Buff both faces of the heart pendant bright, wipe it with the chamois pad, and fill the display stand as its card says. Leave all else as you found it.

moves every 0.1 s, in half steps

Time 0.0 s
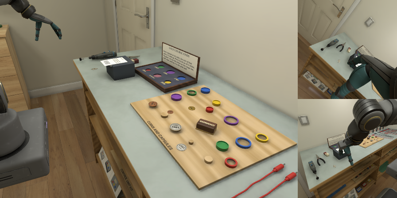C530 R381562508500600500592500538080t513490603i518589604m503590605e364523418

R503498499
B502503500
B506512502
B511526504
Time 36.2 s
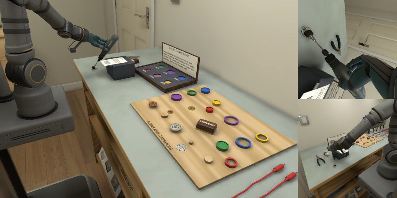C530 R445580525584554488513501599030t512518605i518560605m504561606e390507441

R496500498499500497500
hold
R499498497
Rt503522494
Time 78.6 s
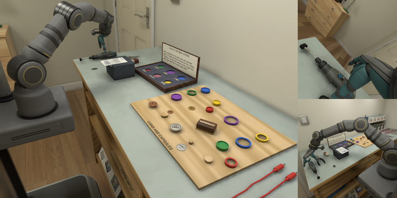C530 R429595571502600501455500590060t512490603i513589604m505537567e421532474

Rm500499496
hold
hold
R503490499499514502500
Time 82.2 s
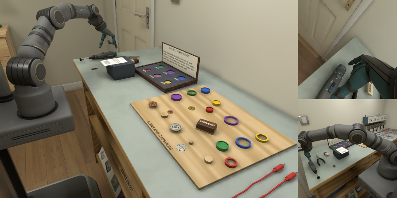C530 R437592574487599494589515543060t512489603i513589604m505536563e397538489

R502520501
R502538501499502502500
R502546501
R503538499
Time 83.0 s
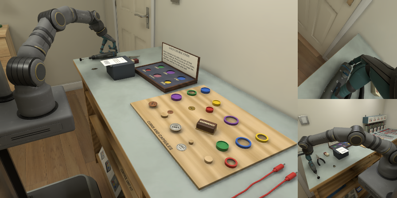C530 R438600575486599493589516542061t512489603i513589604m505536563e397540490

hold
Rt500507502i500493502
Rt500509502i500491502m500500499
Rt500511503i500489503m500500497
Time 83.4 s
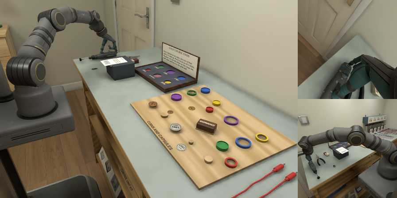C530 R438600575486599493589516542054t513494604i513585605m505536562e397540490

hold
Rt500507501i500492502m500500497
Rm500500497
hold
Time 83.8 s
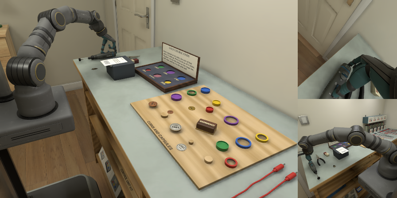C530 R438600575486599493589516542051t513496605i513583606m505536559e397540490

Rm500500497
Rt500507501
hold
Rm500501498
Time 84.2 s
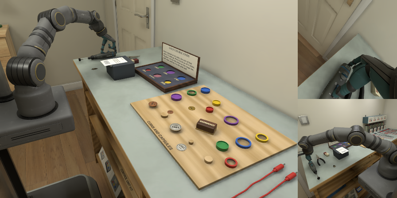C530 R437600575486599493589516542051t513496605i513583606m505536556e397540490

hold
Rt500504501i500497501m500500499
R501496498t500501500i500499500m500499501
Rt500499500i500501500
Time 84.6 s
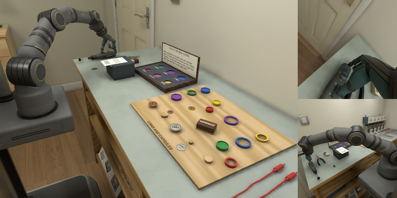C530 R438600575486599493589516542052t513495605i513583606m505537555e397540490

Rt500498500i500501500
R501496498t500498500i500503499
R501494498t500498499i500503499
R501490498t500498499i500503499
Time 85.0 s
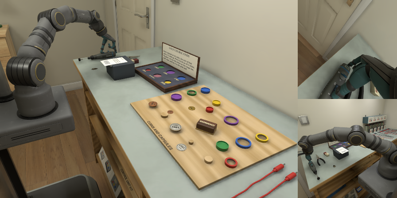C530 R437599575486599493589516542054t513493604i513584605m505536556e397540490

R501482498t500497499m500500501
R501470498i500504499m500500504
R501458498m500500505
R501458498i500503499m500500505
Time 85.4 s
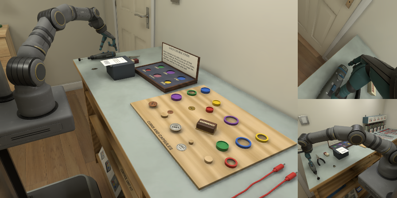C530 R437595575486599493589516542059t512490603i513588604m505536560e397539489

R501468498
hold
Ri500501500
hold
hold
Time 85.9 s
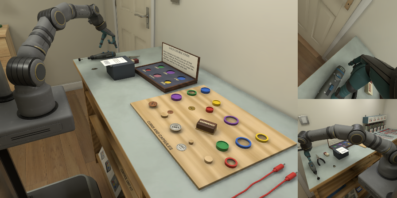C530 R437592575486599493589516542059t512490603i513588604m505536562e398539489

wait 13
R502498496500502500500t500502500i500499500
R498492487499514497500t500509500i500494501
R493488476499528497500t500512496i500489495
R490486465498540495500t500515489i500490491
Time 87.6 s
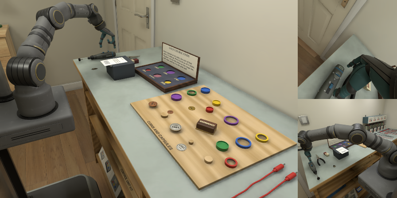C530 R437591573486599494592515537047t513498603i513580606m505536562e396538489

R486490458498546495500t500512487i500492488
R485492453498548495500t500511490i500492489
R481496447498550495500t501511496i501490494
R480500441497550496500t501507499i501493498
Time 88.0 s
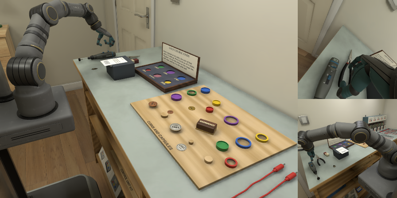C530 R434590565488599497599512509023t513515591i513565592m505536562e391534487

R479502438497550496500t500501499i500497498
R479504434497550496500t500499499i500498499
R475506432497550494500t500501500i500497500
R476508430497550494500
